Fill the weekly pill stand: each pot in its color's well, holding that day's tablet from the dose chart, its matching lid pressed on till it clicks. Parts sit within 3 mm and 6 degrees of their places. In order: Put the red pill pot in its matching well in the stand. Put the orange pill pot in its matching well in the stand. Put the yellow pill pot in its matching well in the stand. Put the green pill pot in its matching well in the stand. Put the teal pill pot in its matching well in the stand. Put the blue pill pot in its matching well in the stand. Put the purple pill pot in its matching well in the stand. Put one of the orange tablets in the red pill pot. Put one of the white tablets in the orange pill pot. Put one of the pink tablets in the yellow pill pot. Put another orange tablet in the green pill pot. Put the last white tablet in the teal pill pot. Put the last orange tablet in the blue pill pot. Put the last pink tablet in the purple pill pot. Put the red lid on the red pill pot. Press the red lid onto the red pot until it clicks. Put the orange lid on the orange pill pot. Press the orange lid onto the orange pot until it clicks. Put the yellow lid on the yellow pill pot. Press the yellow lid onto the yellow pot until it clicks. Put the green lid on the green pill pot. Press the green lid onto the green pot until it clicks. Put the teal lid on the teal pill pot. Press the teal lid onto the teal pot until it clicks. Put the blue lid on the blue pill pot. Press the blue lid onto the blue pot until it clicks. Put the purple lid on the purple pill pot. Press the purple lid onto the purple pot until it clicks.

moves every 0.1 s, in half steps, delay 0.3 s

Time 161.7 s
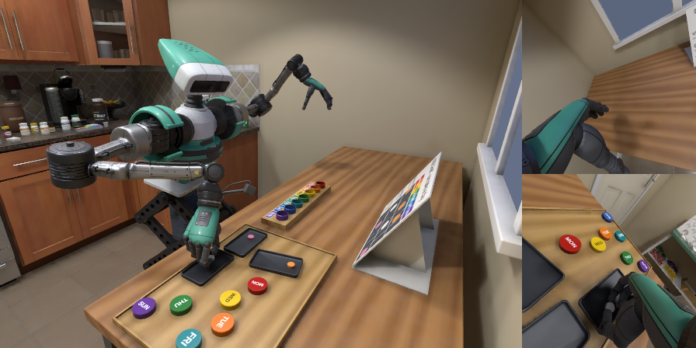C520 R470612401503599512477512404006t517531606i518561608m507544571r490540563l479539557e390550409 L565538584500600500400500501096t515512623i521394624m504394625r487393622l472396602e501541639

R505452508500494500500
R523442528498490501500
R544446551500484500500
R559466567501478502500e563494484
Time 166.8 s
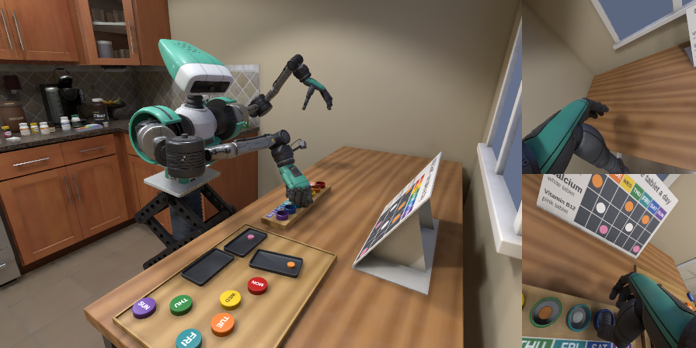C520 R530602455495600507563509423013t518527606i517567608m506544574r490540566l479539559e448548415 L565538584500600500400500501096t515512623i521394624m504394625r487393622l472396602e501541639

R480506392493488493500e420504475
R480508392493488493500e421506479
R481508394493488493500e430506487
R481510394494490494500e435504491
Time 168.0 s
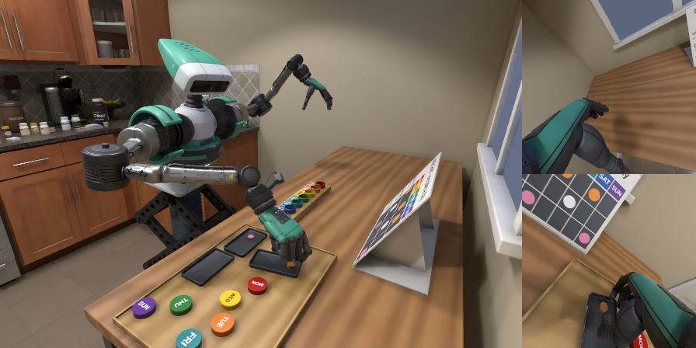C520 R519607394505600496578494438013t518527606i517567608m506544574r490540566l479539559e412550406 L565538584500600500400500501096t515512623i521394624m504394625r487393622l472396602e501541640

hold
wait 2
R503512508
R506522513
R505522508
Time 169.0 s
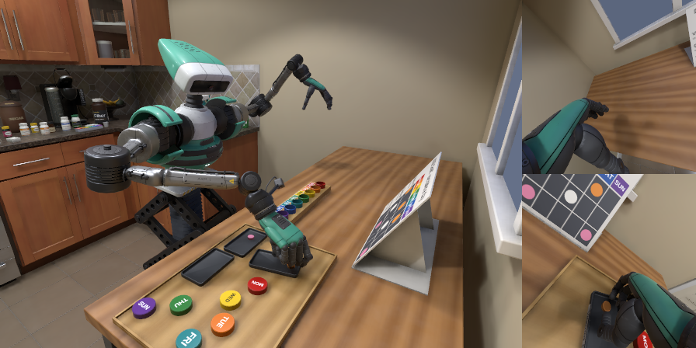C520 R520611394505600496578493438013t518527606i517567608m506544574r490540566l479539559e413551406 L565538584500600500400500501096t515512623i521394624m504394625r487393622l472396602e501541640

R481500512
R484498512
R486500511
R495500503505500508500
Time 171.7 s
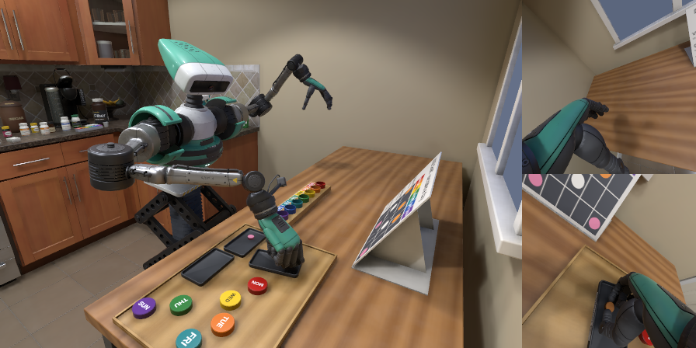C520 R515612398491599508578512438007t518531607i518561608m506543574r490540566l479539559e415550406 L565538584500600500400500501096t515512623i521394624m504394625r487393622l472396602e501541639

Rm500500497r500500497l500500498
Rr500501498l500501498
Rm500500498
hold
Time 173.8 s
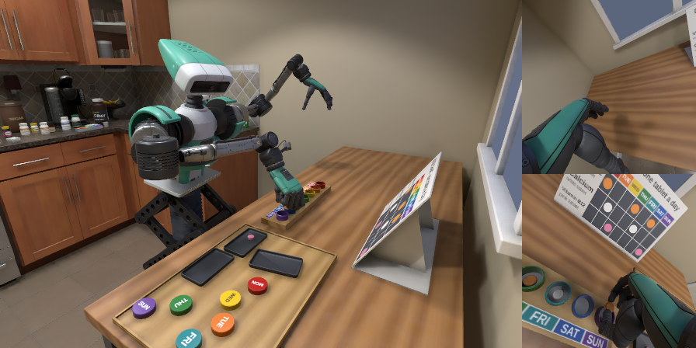C520 R523602455490599507578512438006t518531606i518561608m506543569r490541562l478540556e440546411 L565538584500600500400500501096t515512623i521394624m504394625r487393622l472396602e501541639

hold
hold
hold
hold
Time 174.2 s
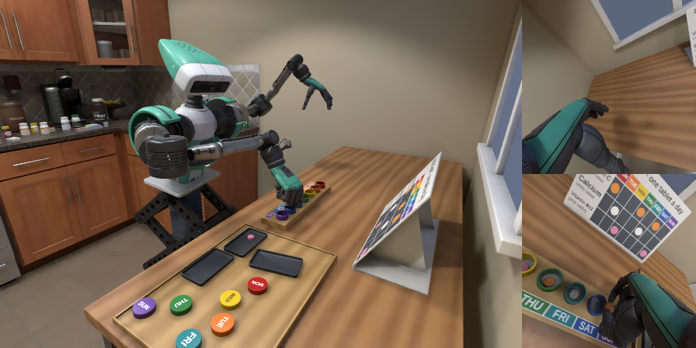C520 R524602460490599507578512438006t518531606i518561608m506543569r490541562l478540556e445546414 L565538584500600500400500501096t515512623i521394624m504394625r487393622l472396602e501541639

hold
R509506511
R516512521
R512514516
R506512506
R500506500t500501500i500499500
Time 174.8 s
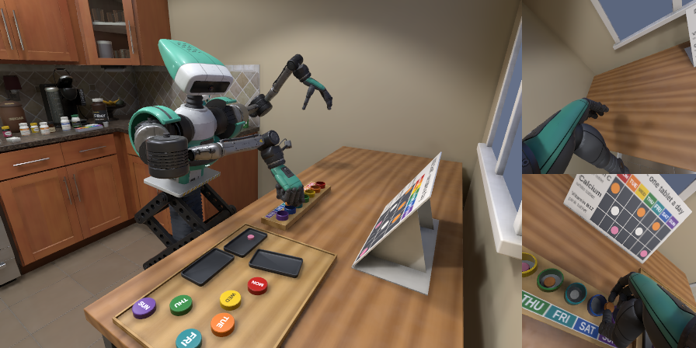C520 R525603461490599508578512438006t518531606i518561608m506543569r490541562l478540556e448547415 L565538584500600500400500501096t515512623i521394624m504394625r487393622l472396602e501541639

Rt500499500i500501500
Rt500498500i500502500
R500500500t500497500i500503500
Rt499496500i499506500m500500501r500500501l500500501
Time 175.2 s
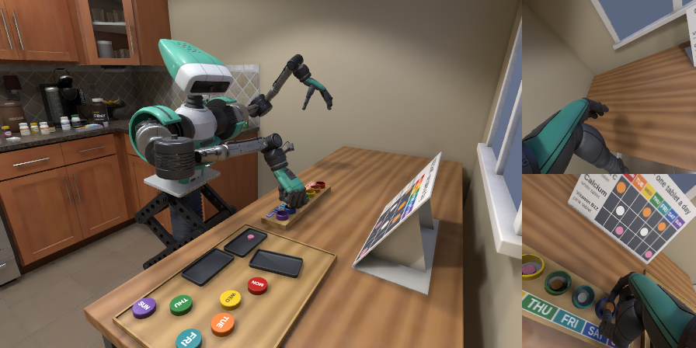C520 R526605463490599507578512438006t518531607i518561608m506543569r490541562l478540556e449547416 L565538584500600500400500501096t515512623i521394624m504394625r487393622l472396602e501541639

Rt499498500m500500503r500500502l500500502
Rt500499500m500500504r500499503
Ri500500499m500500504r500500502l500500502
Rr500500502
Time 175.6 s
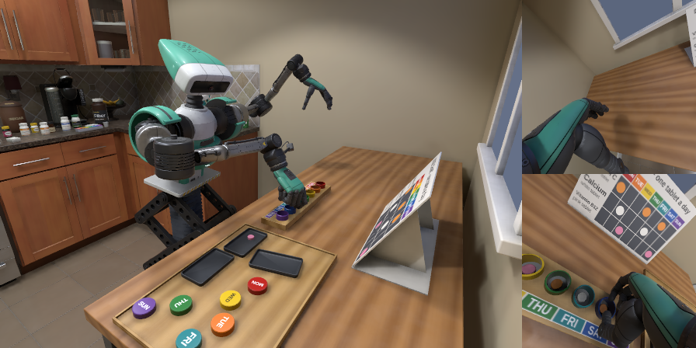C520 R526605463490599507578512438011t518528607i518564608m506543569r490541562l478540556e449547416 L565538584500600500400500501096t515512623i521394624m504394625r487393622l472396602e501541639

hold
hold
R494490494r500500501l501499501
R488482489
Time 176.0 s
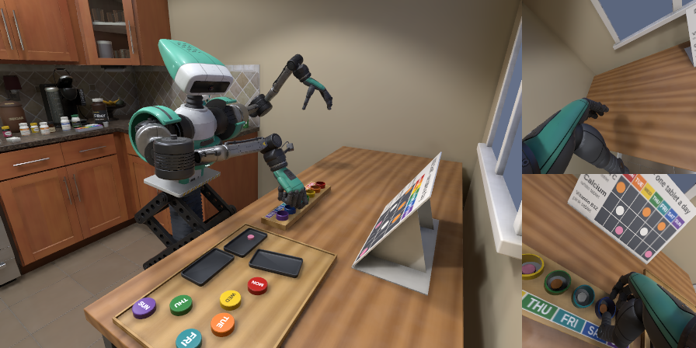C520 R526605463490599507578512438013t517527607i517567608m506543574r490541565l478540558e449547416 L565538584500600500400500501096t515512623i521394624m504394625r487393622l472396602e501541639

R478484476
R467492466500502500500
R459496457500514500500e454494479
R456498452500528500500e456494483
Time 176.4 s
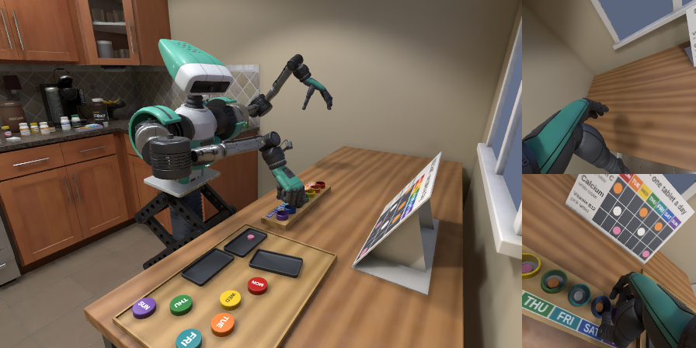C520 R524603461490599507578512438013t518527607i517567608m506543574r490540566l479539559e447547415 L565538584500600500400500501096t515512623i521394624m504394625r487393622l472396602e501541639

R455500450500536500500e461498487
R455504450500536500500
R456506452498536501500
R456506452499536503500
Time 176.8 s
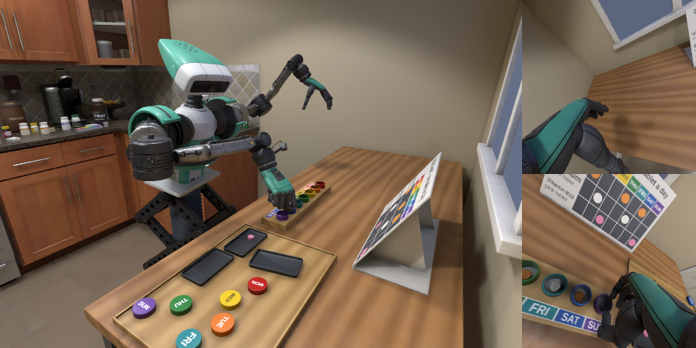C520 R515602451492599509568512428013t518527607i517567608m506543574r490540566l479539560e437546410 L565538584500600500400500501096t515512623i521394624m504394625r487393622l472396602e501541639

R454508453501536502500
R454510453500536500500
R457510454498536501500
R458510456498536501500
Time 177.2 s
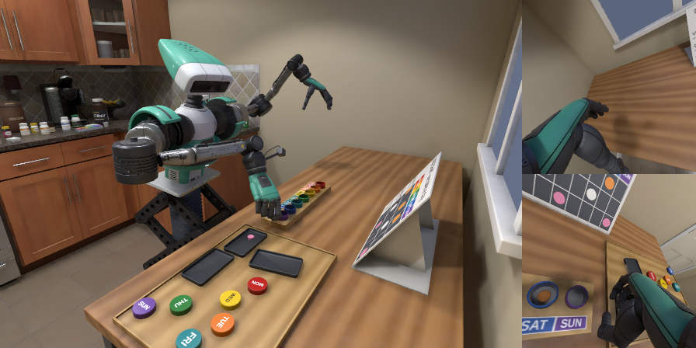C520 R505603441495599511546512412013t518527607i517567608m506543574r490540566l479539560e428547408 L565538584500600500400500501096t515512623i521394624m504394625r487393622l472396602e501541639

R464510461500536500500
R470508467500536500500e483496499
R477506474499536503500
R482502483499532503500
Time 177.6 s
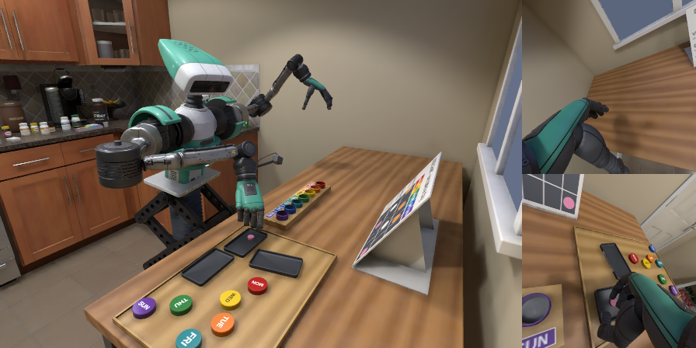C520 R496606431498599512520512403013t518527607i517567608m506543574r490540566l479539560e420549406 L565538584500600500400500501096t515512623i521394624m504394625r487393622l472396602e501541639

R490502492500520500500
R498500497500508500500
R500500500
hold
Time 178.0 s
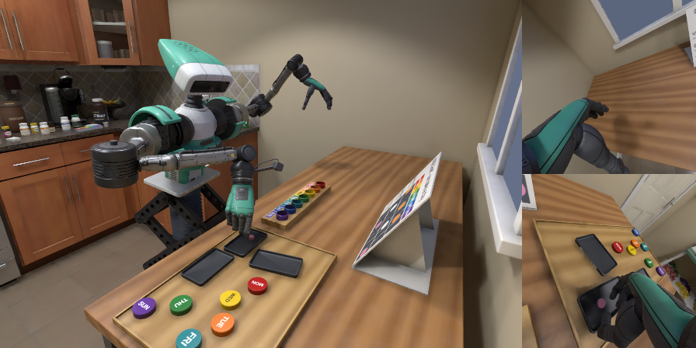C520 R491607426501599512495512401013t518527607i517567608m506543574r490540566l479539560e417548406 L565538584500600500400500501096t515512623i521394624m504394625r487393622l472396602e501541639

hold
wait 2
R511508498
R521518496
R517522497
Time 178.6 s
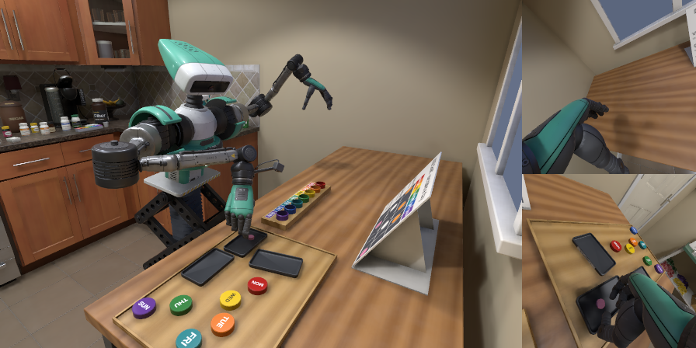C520 R491607426501599512494512401013t518527607i517567608m506543574r490540566l479539560e418549406 L565538584500600500400500501096t515512623i521394624m504394625r487393622l472396602e501541639

R506518499
R500512500
R498506501
hold
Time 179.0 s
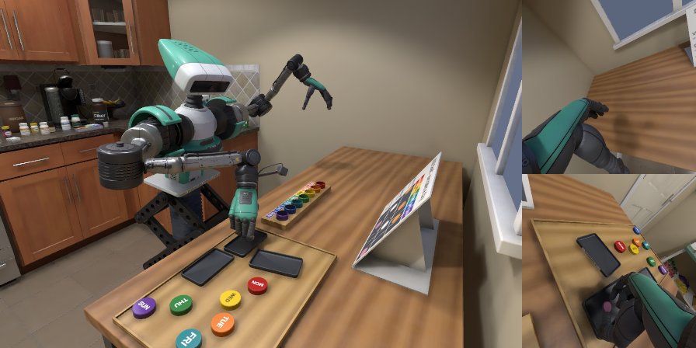C520 R495611426501599512494512401013t518527607i517567608m506543574r490540566l479539560e420550406 L565538584500600500400500501096t515512623i521394624m504394625r487393622l472396602e501541639

hold
Rt500503500i500498500
Rt500505500i501495501
hold
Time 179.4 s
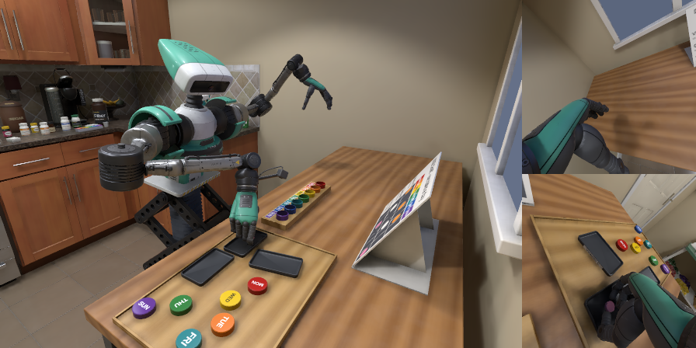C520 R494612426501599512494512401013t518527607i517567607m506543574r490540566l479539560e420550406 L565538584500600500400500501096t515512623i521394624m504394625r487393622l472396602e501541639

Rt500503500i501495500
Rt500502500i500495500
Ri500495500
Rt500499499i500498499r500500499
Rt500500498m500500498r500500497l500500498
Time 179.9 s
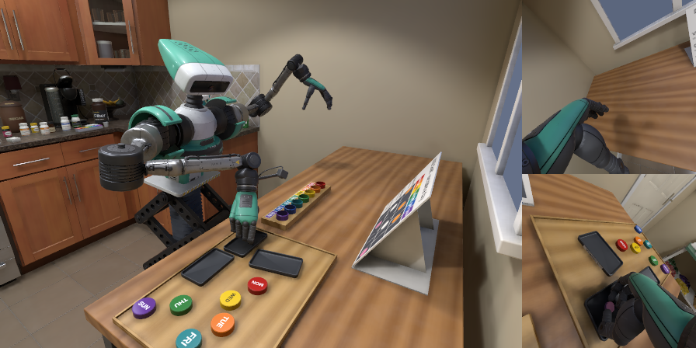C520 R494612426501599512494512401006t518531607i518562608m506543574r490540566l479539560e420550406 L565538584500600500400500501096t515512623i521394624m504394625r487393622l472396602e501541639

Rt500503498i500496498m500500497
Rr500500497l500500497
R500500500m500500497
Rr499501498l500501498
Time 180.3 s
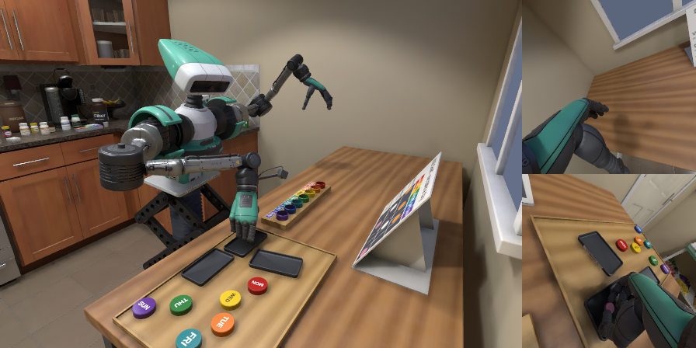C520 R494612426501599512494512401007t517530606i518560608m506543573r491540565l479539559e420550406 L565538584500600500400500501096t515512623i521394624m504394625r487393622l472396602e501541639

Ri501496498
R500498500500498500500
R500478500500484500500
R505456504500470500500
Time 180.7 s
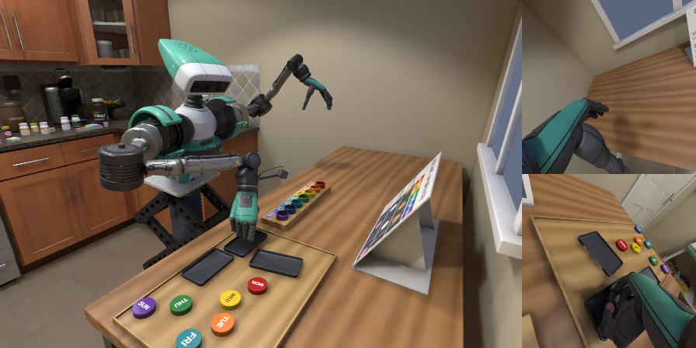C520 R494612426501599512494512401006t518531607i518560609m506543569r490541562l479540556e420550406 L565538584500600500400500501096t515512623i521394624m504394625r487393622l472396602e501541639

R520446525500464500500
R539452547500464500500
R554472560500464500500e555484508
R561492568500462500500e565488513
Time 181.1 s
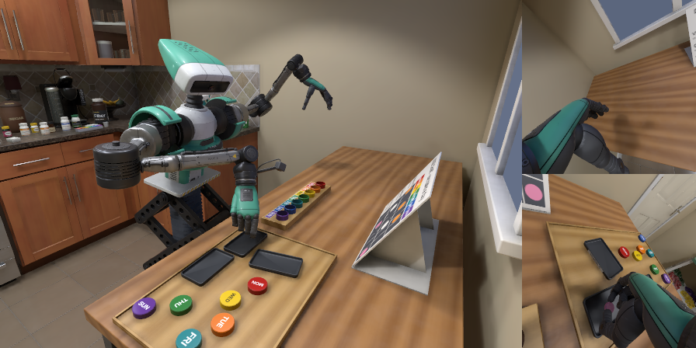C520 R495606427499599512509512401006t518531607i518561609m506543569r490541561l478540555e418549406 L565538584500600500400500501096t515512623i521394624m504394625r487393622l472396602e501541639

R561502570502462499500e564496516
R555502565502464499500e558498518
R541502550500464500500
R528500534502466499500
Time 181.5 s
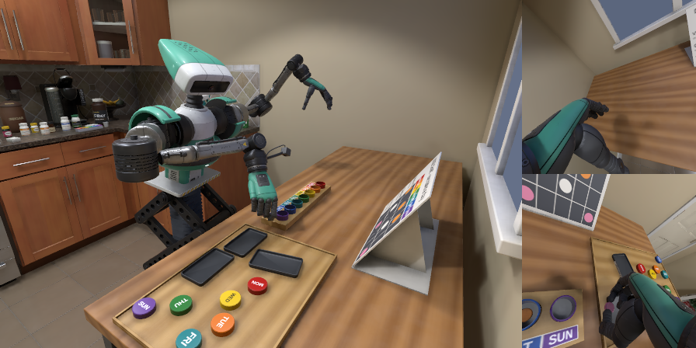C520 R507601440495599511536512407006t518531607i518561609m506543569r490541561l478540555e429546408 L565538584500600500400500501096t515512623i521394624m504394625r487393622l472396602e501541639

R514502519501478497500
hold
hold
hold
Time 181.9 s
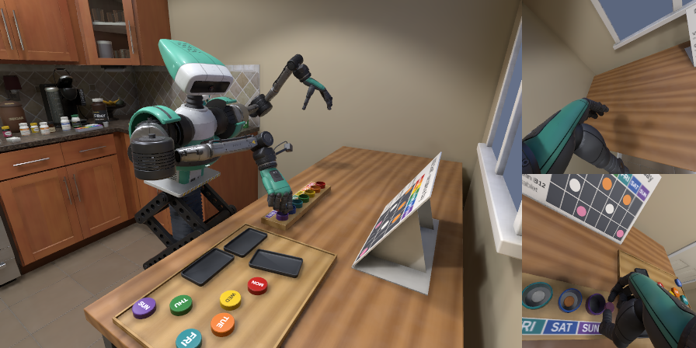C520 R516601450493599510559512420006t518531607i518561609m506543569r490541561l478540555e438546411 L565538584500600500400500501096t515512623i521394624m504394625r487393622l472396602e501541639

hold
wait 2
R511506507
R522512512
R518514510
